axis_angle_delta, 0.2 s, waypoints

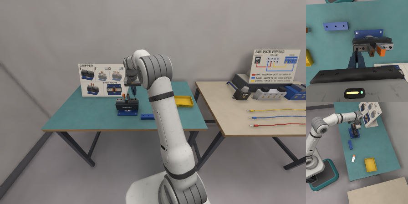R 670 70 181, 1 0 -100, 24 97 0, 4. Base. Head -17 41. Camera 4 126 669, 72 -21 -66, -29 -96 0

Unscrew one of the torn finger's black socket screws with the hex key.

position: 0.0 -0.1 -0.1; rotation: 0.00 0.00 1.00 26.0; gripper: 0.0
base: 0.0 0.0 0.0
head: 0.0 -0.1
